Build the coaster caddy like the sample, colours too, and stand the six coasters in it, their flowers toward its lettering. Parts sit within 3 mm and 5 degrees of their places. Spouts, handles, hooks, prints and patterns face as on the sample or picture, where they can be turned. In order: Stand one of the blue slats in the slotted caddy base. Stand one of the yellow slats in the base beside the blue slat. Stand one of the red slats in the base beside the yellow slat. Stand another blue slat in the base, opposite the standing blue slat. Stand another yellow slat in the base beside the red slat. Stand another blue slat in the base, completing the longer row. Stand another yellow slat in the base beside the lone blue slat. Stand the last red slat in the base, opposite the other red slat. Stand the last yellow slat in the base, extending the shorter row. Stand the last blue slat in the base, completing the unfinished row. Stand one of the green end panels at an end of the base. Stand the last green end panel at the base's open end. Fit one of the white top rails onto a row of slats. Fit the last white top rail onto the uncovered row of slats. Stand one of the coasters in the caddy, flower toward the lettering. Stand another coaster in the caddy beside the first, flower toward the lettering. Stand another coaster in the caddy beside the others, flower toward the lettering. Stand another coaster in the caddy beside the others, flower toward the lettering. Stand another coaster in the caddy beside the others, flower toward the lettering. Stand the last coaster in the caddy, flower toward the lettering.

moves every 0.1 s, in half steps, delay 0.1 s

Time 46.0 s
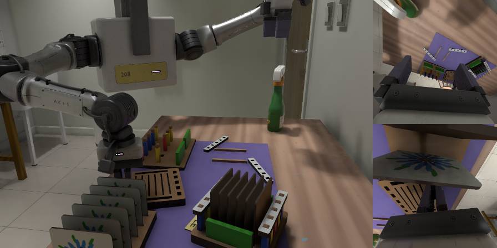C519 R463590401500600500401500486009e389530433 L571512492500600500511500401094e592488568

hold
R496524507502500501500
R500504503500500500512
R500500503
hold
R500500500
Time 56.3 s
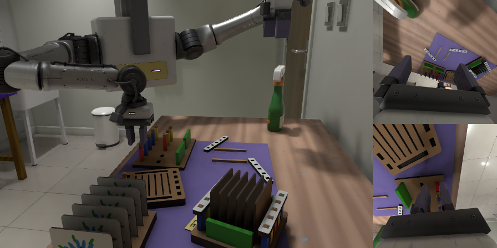C519 R464580451500600499401500514024e385525433 L571512493500600500511500401094e592488569

R503514541503508500500
R502512517
hold
R500502500500500500500
hold
hold
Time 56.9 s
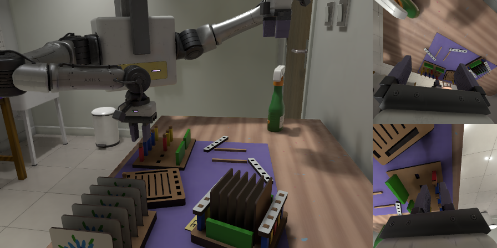C519 R465582456500600500402500518024e387527433 L571512493500600500511500401094e592487569

hold
R500518500
R500536500
R500542500
R500536500
R500522500
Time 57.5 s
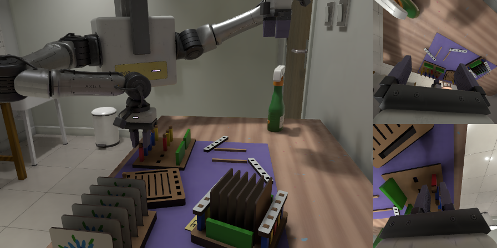C519 R465589456500600500402500517024e387531434 L571512493500600500511500401094e592488569

hold
hold
R500500500499500502476
hold
R500500500500500500500
hold
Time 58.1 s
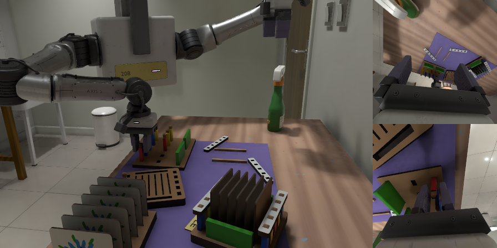C519 R465591456500600500402500517024e388532434 L571512493500600500511500401094e592488569

hold
hold
R500496500
R501480496500498500500
R499462486500496500500
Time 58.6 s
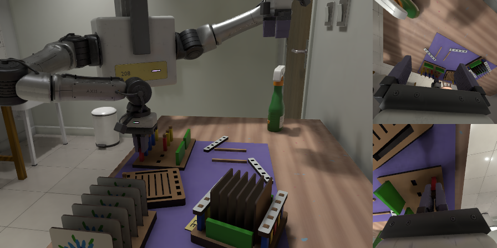C519 R465590456500600500402500517009e387531434 L571512493500600500511500401094e592488569

R497464453500490500500
R495478421500484500500e479472501
R494488404500480500500
R492490400500480500500
R492492403500480500500
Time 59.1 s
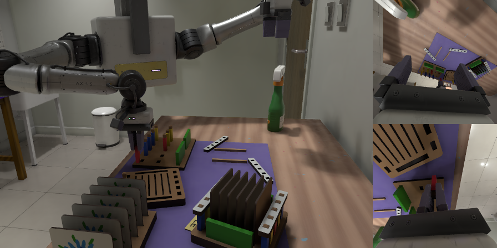C519 R463583440500600500400500505009e382525434 L571512493500600500511500401094e592487569

R492492403500480500500
R494492407497480500500
R495496418497482500500
R496508448498488499500
R499522476500494500500
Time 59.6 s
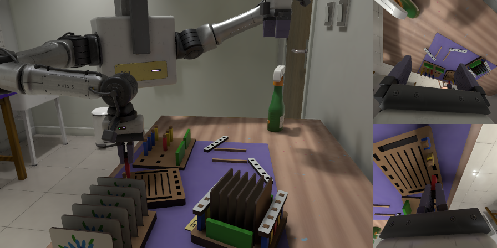C519 R461582416500600500401500488009e382525434 L571512493500600500511500401094e592487569

R501518493
R500508500
hold
hold
hold
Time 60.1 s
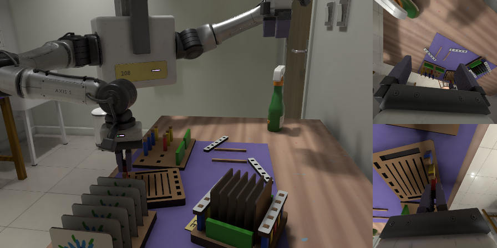C519 R461585414500600500401500487009e383526434 L571512493500600500511500401094e592487569

hold
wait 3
R500508500
R500514500
hold
R501504496
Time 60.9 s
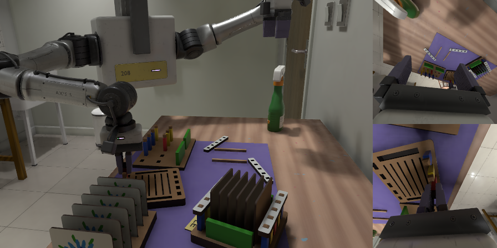C519 R461586415500600500401500487009e383527434 L571512493500600500511500401094e592487569

R500508497
R499512502
Re500500500
hold
hold
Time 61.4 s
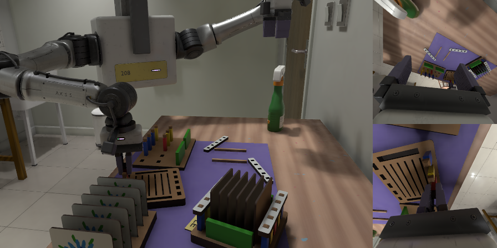C519 R461587415500600500401500487009e383527434 L571512492500600500511500401094e592487569

hold
R497528503
R496544505502498501500
R494550508503498503500
R491556511
R491554511503502503500
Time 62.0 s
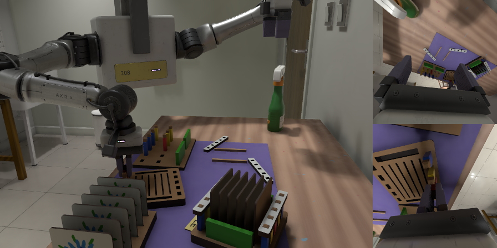C519 R461588415500600500401500486009e383528434 L571512492500600500511500401094e592487569

hold
hold
R496524505503500503500
R500504500500500500512
R500500500
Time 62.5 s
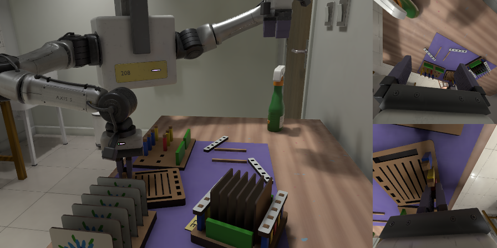C519 R461590415500600500401500486009e383529434 L571512492500600500511500401094e592487569

hold
hold
hold
hold
R500496500
R500476500500502500500e498482499
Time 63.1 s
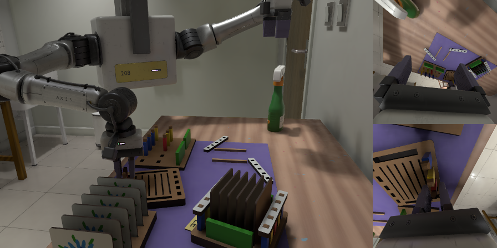C519 R461590415500600500401500486021e383529434 L571512493500600500511500401094e592487569

R502454504500504500500e496472499
R503452531500508500503e493470499
R505462563500514500500e492482501
R507480589500516500500e497494500
R511492600500516500500e506498499
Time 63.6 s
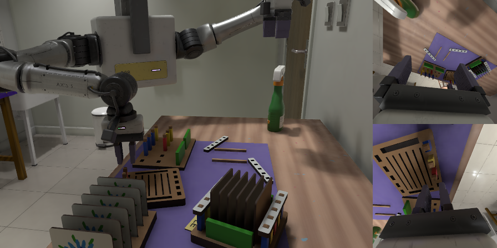C519 R462581421500600500400500492021e382524434 L571512493500600500511500401094e592487569

R510502604502516501500e510500498
R509500606502516501500
R509504606502516501500
R510500604501516498500
R509502596501514498500
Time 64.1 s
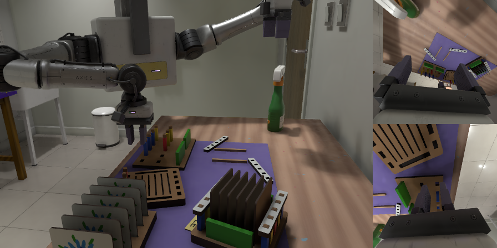C519 R464580448500600500400500507024e385524433 L571512493500600500511500401094e592488569

R508502584500514500500
R506510559500510500500
R505518532502506501500
R500514513
R500506503
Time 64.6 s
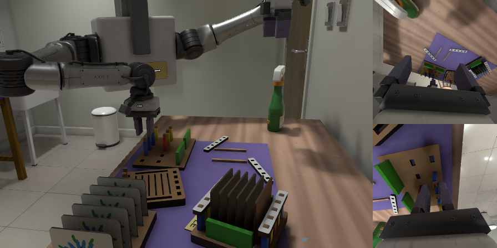C519 R467582467500600500401500517024e393527433 L571512493500600500511500401094e592488569

hold
hold
hold
R500518500
R500534500
R500542500
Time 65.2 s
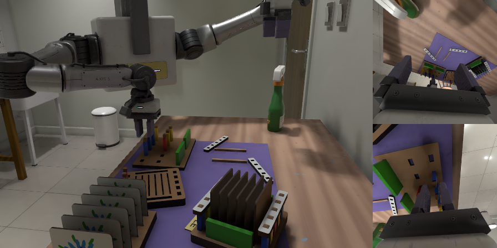C519 R467583467500600500401500517024e393528433 L571512493500600500511500401094e592488569

R500536500498502499500
R500522500
hold
hold
R500500500500500500476
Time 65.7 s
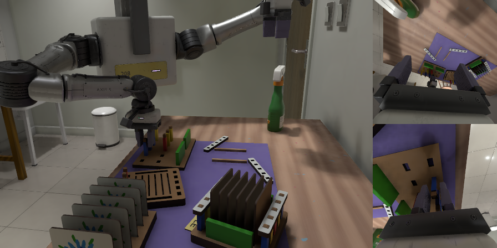C519 R467591467500600500402500518024e393533433 L571512493500600500511500401094e592488569

hold
hold
hold
hold
hold
R500496500e498492499
